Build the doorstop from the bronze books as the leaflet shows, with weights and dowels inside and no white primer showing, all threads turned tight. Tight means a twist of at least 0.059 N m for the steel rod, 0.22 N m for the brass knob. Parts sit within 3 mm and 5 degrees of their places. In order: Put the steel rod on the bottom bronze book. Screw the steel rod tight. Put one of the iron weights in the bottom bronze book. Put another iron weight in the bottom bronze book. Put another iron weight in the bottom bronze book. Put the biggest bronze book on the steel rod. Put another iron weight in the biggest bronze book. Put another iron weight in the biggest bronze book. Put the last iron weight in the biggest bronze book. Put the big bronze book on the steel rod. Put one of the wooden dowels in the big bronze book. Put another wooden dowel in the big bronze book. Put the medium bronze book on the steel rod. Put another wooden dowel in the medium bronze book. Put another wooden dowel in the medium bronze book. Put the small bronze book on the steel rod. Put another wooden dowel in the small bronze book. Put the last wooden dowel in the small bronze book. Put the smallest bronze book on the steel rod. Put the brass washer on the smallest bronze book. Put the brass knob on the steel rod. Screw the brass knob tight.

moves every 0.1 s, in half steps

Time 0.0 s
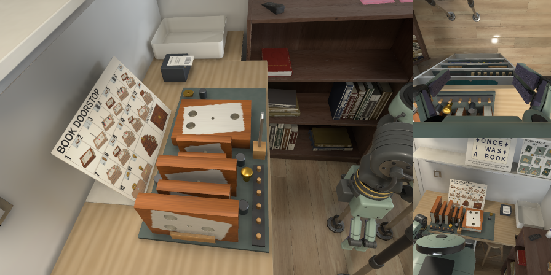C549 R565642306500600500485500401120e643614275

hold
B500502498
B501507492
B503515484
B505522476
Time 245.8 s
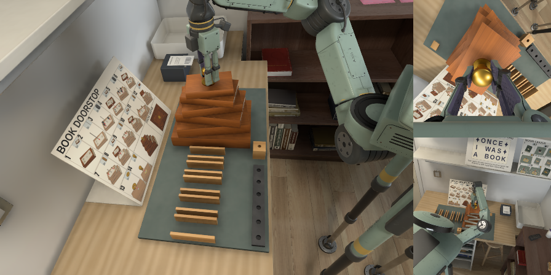C549 R490611408501600499556499417036e573581424

R500500500502446501500
R500500500502412501500
R500500500500396500500
R500500500500390500500
R500500500500390500500
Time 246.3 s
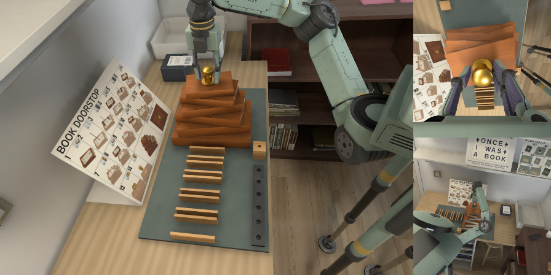C549 R490611408500600500599500489046e569588428

R500500500500390500500
R500500500501392498500e489512504
R500502500501392498500e500498500
R500500500500392500500e503496500
R500500500500392500500e503500500
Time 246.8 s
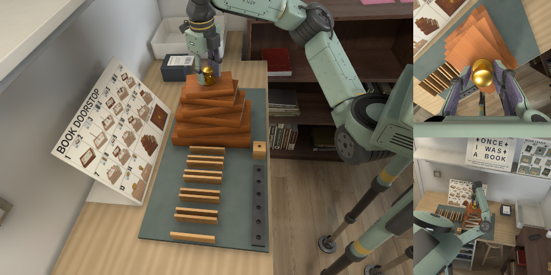C549 R490611408500600500562500579046e567591429

R500500500500392500500e500500500
R500500500500392500500e500500500
R500500500500392500500e500500500
R500500500500390500500e500500500
R500500500500390500500e500500500
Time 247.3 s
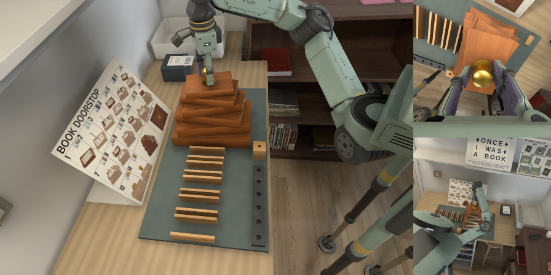C549 R490611408500600500466500594046e567591429

R500500500500392500500e500500500
R502500501500392500500e500500500
R500500500500392500500e500500500
R500500500502394501500e500500500
R500500500502394501500e500500500
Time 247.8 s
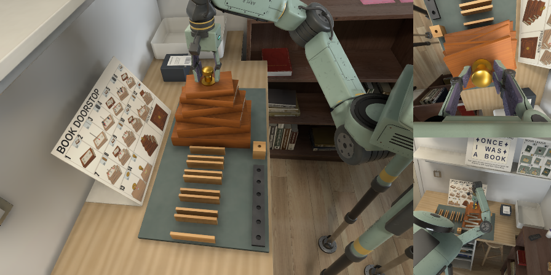C549 R490611408500600500402500521046e567591429

R500500500501392498500e500500500
R500500500501390498500e498498499
R500500500500392500500e500500500
R500500500500392500500e500500500
R500500500500392500500e500498500
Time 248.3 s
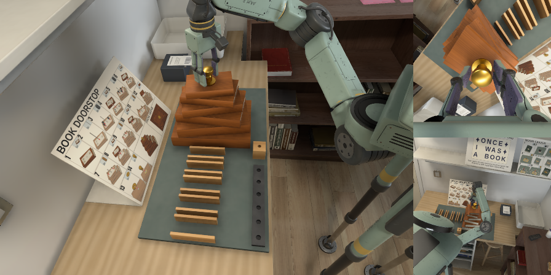C549 R490611408500600500431500427046e567592429

R500500500501390498500e501498498
R500500500501392498500e498500499
R500500500500398500460e500500500
R500500500500430500460
R500500500500468500460
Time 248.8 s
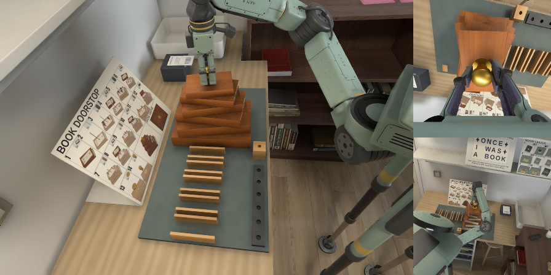C549 R490611408500600500506500400035e567592429

R500500500500490500462e501498498
R498500499500498500500
hold
hold
hold
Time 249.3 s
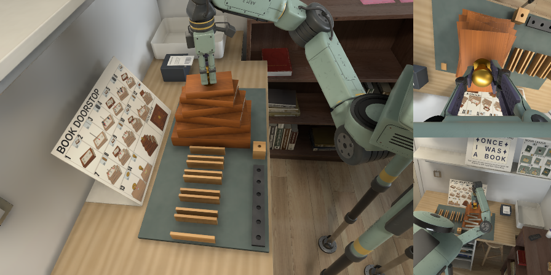C549 R490611408500600500509500400033e567591429

hold
R500500500500546500500
R498500499500592500500
R498500499500612500500
R498500499500610500500e524458481
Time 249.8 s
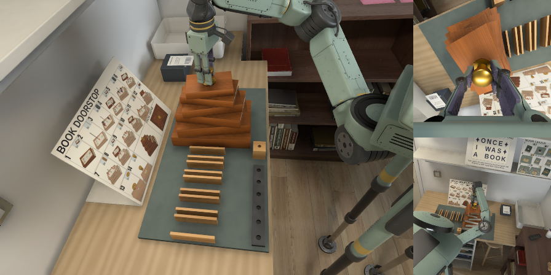C549 R490611408500600500447500415033e570587427

R498500499500610500500e514476489
R498500499499612502500e507490495
R498500499499610502500e502500501
R498500499500610500500e496508505
R498500499499612502500e499504502
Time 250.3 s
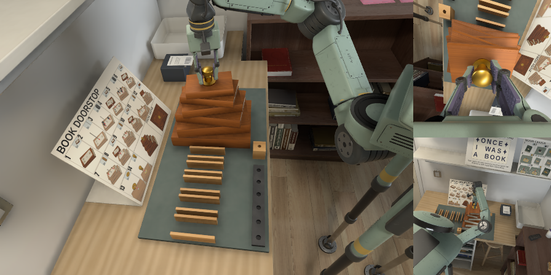C549 R490611408501600500400501502033e571584426

R500500500500610503500e502502501
R500500500502612501500e500502503
R499500502500610500500e503496500
R500500500500612503500e500500500
R500500500502614501500e504498498
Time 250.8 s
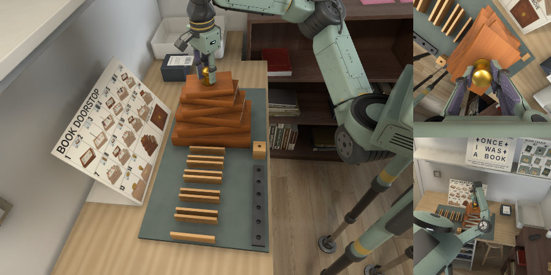C549 R490611408500600500451500587033e572584426

R499500502500610500500e501498498
R500500500502610501500e502500501
R500500500502610501500e503496497
R500500500500610500500e500500500
R500500500500610500500e501498498
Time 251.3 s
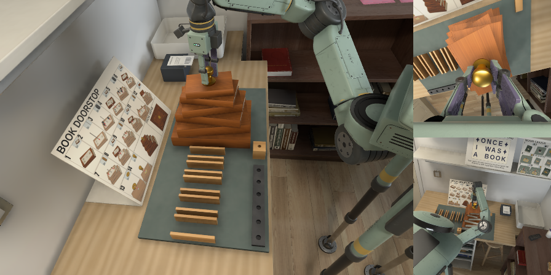C549 R490611408500600500550500586033e572584426

R500500500500610500500e500498500
R500500500500610500500e497506503
R500500500500612500500e499502502
R500500500500610500500e500500500
R500500500500612500500e500502500
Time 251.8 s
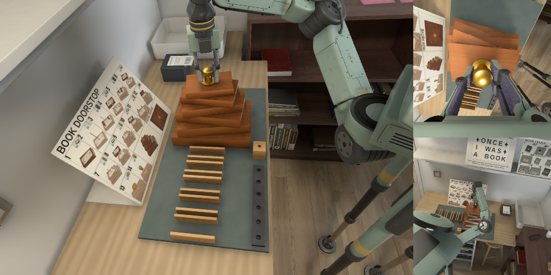C549 R490611408500600500600500501033e572584426

R498500499500610500500e503496497
R498500499500610500500e500500500
R500500500500610500500e505492497
R498500499500604500500
R498500499502568501500
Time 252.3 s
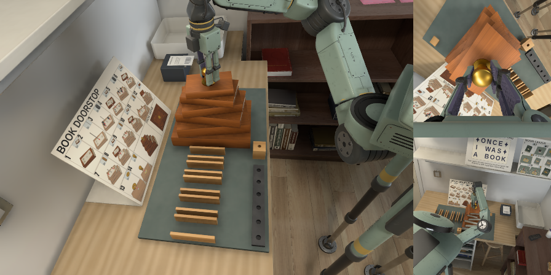C549 R490611408500600500557500418033e573581424

hold
hold
hold
R498500499500494500513
R498500499500482500500
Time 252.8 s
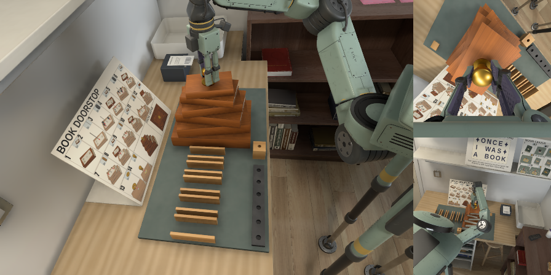C549 R490611408501600499556499417037e574580424

R500500500502446501500e490526515
R502500501502412501500
R502502501500394500500
R500500500501392498500
R498500499501390498500
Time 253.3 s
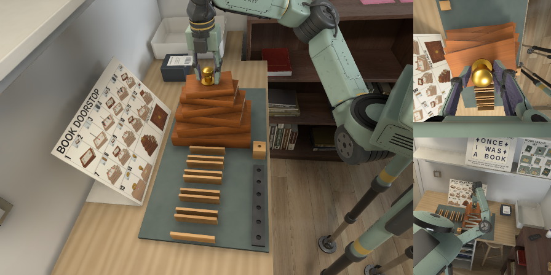C549 R490611408500600500599500488046e569588428

R500500500500390500500
R500502500500390500500e492514506
R500502500501390498500e500500500
R500498500501392498500e501496498
R500500500500392500500e500500500
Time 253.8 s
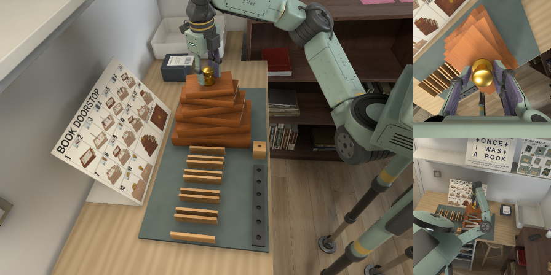C549 R490611408500600500563500578046e567592429

R500500500500392500500e503500500
R500500500500390500500e501500498
R500500500500390500500e500500500
R500500500500392500500e500500500
R500500500500390500500e500500500
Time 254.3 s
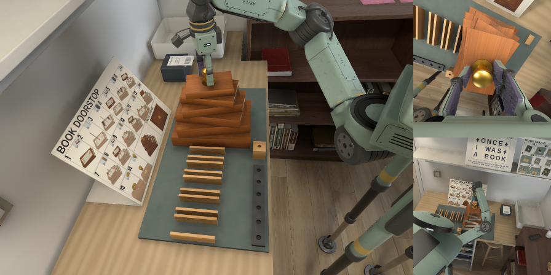C549 R490611408500600500466500594046e567592429

R500500500500390500500e500500500
R500500500500392500500e500500500
R500500500500392500500e500500500
R500500500500392500500e500500500
R500500500500392500500e500500500
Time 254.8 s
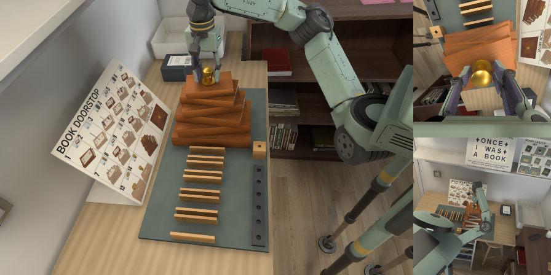C549 R490611408500600500402500521046e567592429

R500500500503390500500e500500500
R500500500503392500500e500500500
R500500500500390500500e500500500
R500500500498390499500e502500501
R502500501500390500500e500498500
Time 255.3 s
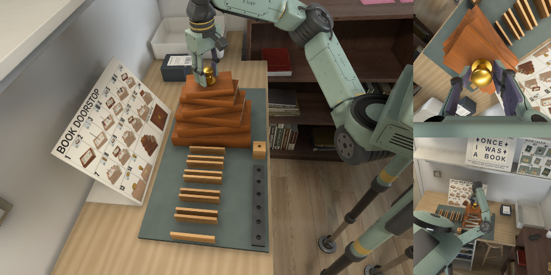C549 R490611408500600500432500427046e567592430

R500500500500392500500e500500500
R500500500500392500500e500500500
R500500500501398498460e498498499
R500500500502430501460
R500500500500468500460e500500500
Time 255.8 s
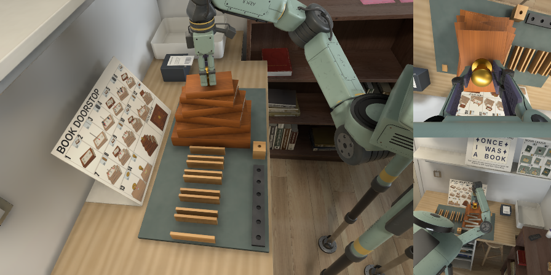C549 R490612408500600500506500400040e567592430

R500500500500490500460
R500500500500498500464
hold
hold
hold
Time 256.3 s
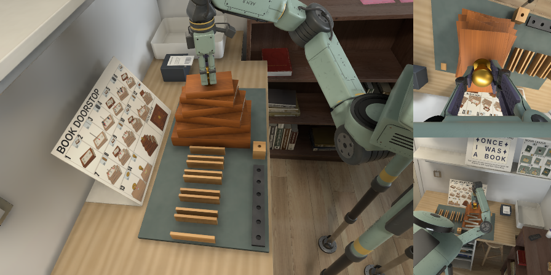C549 R490612408500600500508500400033e567592430

hold
R500500500500546500500
R500500500500592500500
R500500500500608500500
R498500499500612500500e522456479
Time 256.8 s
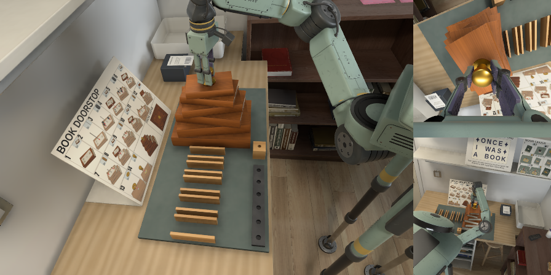C549 R490612408500600500447500415033e570587428

R498500499500612500500e513474487
R498500499500612500500e505490494
R498500499500610500500e501500498
R500500500500610500500e500502500
R498500499500612500500e501498498
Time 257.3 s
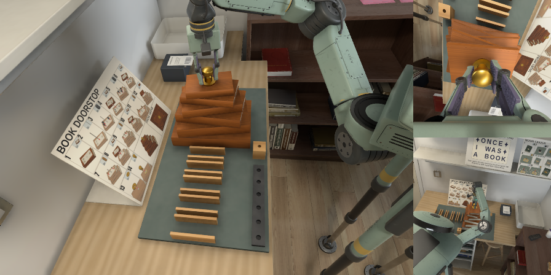C549 R490612408500600500400500502033e572584426

R498500499500612500500e500500500
R498500499499610502500e496508505
R498500499499610502500e499502502
R498500499500610500500e499502502
R500500500502610501500e500498500
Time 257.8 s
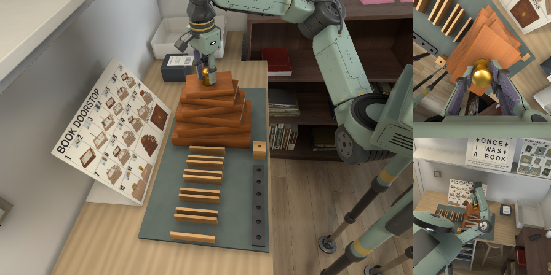C549 R490612408500600500451500587033e572584426

R500500500500610500500e501498498
R500500500500612500500e500500500
R498500499500610500500e501496498
R500500500500612500500e499502502
R500500500500610500500e501500498
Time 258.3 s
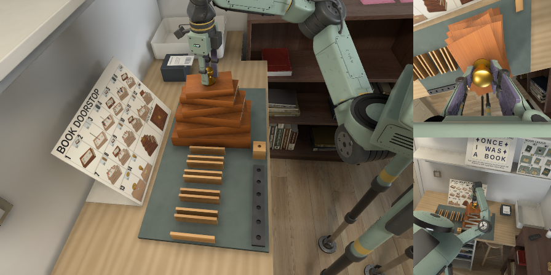C549 R490612408500600500550500587033e572584426

R500500500500612500500e501498498
R500500500500610500500e500500500
R500500500500610500500e501496498
R500500500500610500500e500500500
R500500500500614500500e496508505
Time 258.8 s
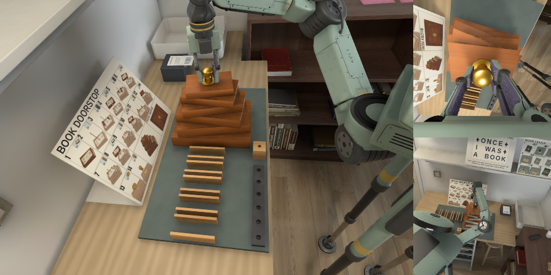C549 R490612408500600500600500502033e572583426

R500500500500612500500e500502500
R500500500500612500500e503496497
R500500500500612500500e507490495
R500500500500606500500
R500500500502566501500
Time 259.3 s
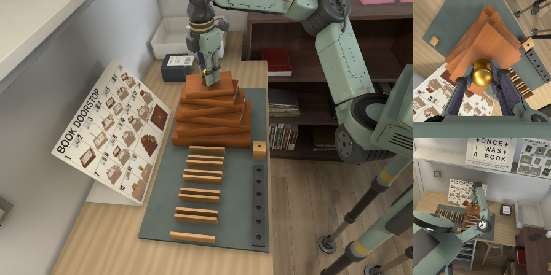C549 R490612408500600500557500418033e573581424

hold
hold
R500500500500500500500
hold
R498500499502500501513
R500500500502494501500
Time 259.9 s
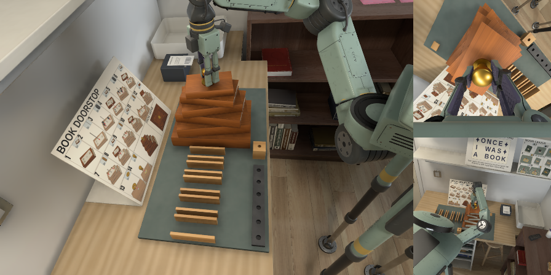C549 R490612408500600500554500416038e574580424

R500500500500482500500e494512508
R500500500498448499500
R500500500500412500500
R500500500500394500500
R500500500500392500500
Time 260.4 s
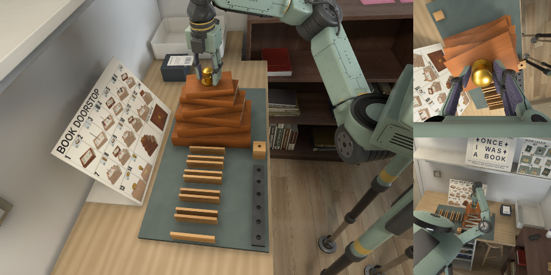C549 R490612408500600500595500468046e571586427

R500500500500390500500e475540515
R500500500501390498500e481530510
R500502500501392498500e490512502
R500500500500392500500e499502502
R500500500500390500500e502500501
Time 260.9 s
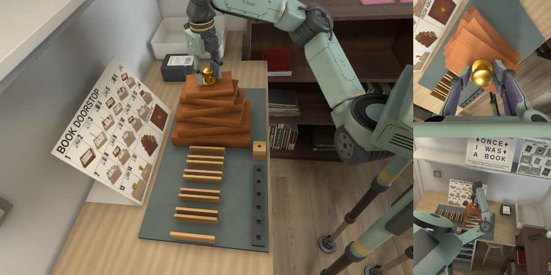C549 R490612408500600499577500564046e567592430

R500500500502392501500e500498500
R500500500502392501500e503500500
R500500500500392500500e500500500
R500500500501392498500e498500499
R500500500501390498500e498500499
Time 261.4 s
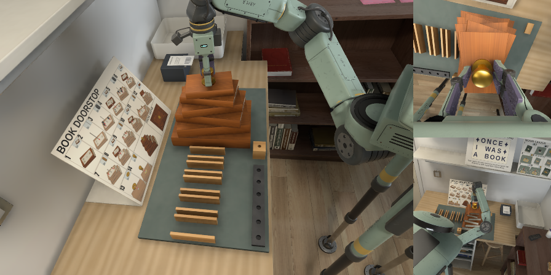C549 R490612408500600500487500599046e567592430

R500500500500388500500e500500500
R500500500500390500500e502498501
R500500500500392500500e500500500
R500500500500392500500e500500500
R500500500500390500500e500500500
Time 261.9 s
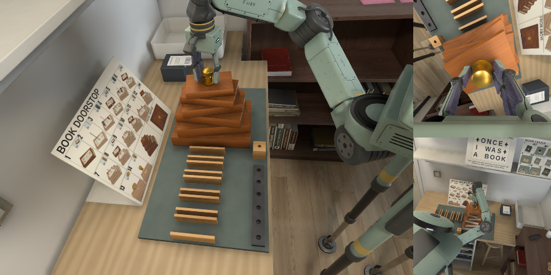C549 R490612408500600500409500540046e567592430

R500500500500392500500e500498500
R500500500501390498500e500500500
R500500500501392498500e500500500
R500500500500392500500e500500500
R500500500500390500500e501500498
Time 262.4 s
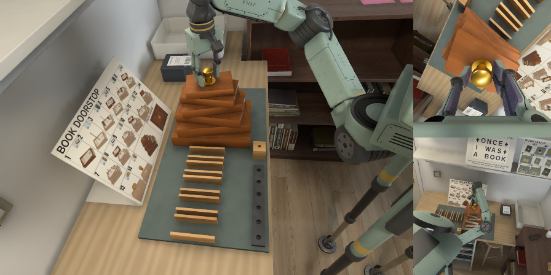C549 R490612408500600500418500443046e567592430

R500500500500392500500e500500500
R500500500500392500500e500500500
R500500500500390500500e500500500
R500500500500396500460e500500500
R500500500500432500460
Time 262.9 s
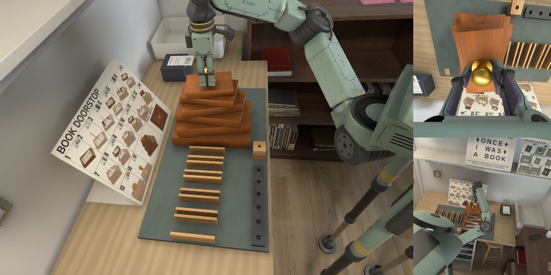C549 R490612408500600499500499400042e567592430

R500500500502466501460
R500500500502490501462e501496498
R500500500500498500500
hold
hold
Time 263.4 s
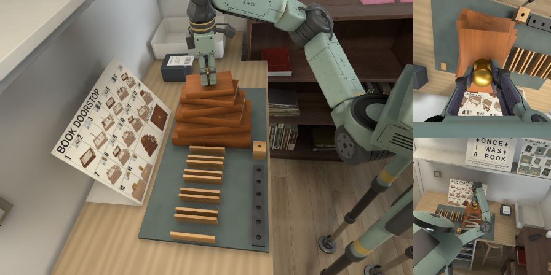C549 R490612408500600500509500400033e567592430

R500500500500546500500
R500500500500590500500
R500500500500606500500
R498500499500608500500e522458479
R498500499500608500500e514470486
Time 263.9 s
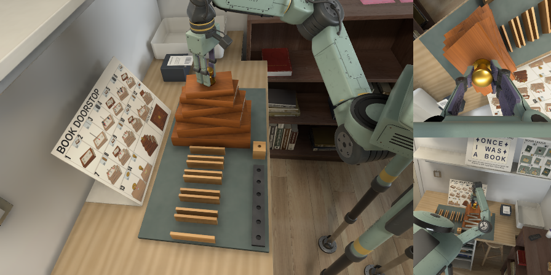C549 R490612408500600500431500427033e571585427

R498500499499608502500e508486494
R500500500499606502500e500500500
R498500499499608502500e501500498
R498500499499610502500e502502501
R498500499499610502500e498508506
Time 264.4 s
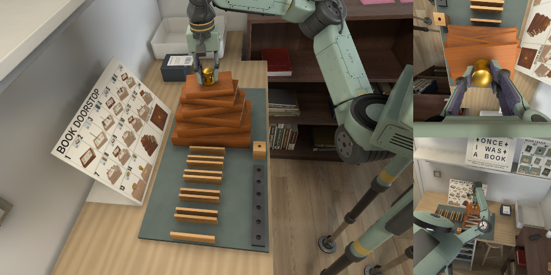C549 R490612408501600500402501519033e572583426

R498500499499610502500e499504504
R498500499500608503500e502502501
R498500499500608503500e499504502
R497500500500608503500e501498498
R498500499502610501500e502500501
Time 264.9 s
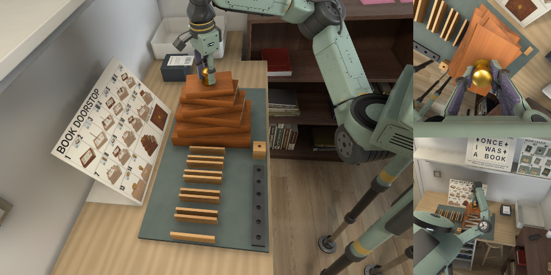C549 R490612408501600500463501593033e572584426

R500500500502610501500e503498500
R498500499502610501500e501498498
R498500499502612501500e500502500
R498500499502614501500e501496498
R500500500500612500500e500500500
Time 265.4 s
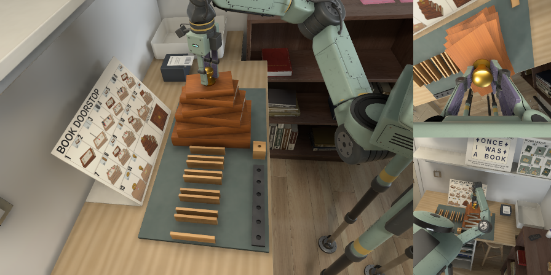C549 R490612408500600500559500580033e572584426

R500500500500614500500e501496498
R500500500500604500500e500500500
R500500500500568500500
R500500500500528500500
hold
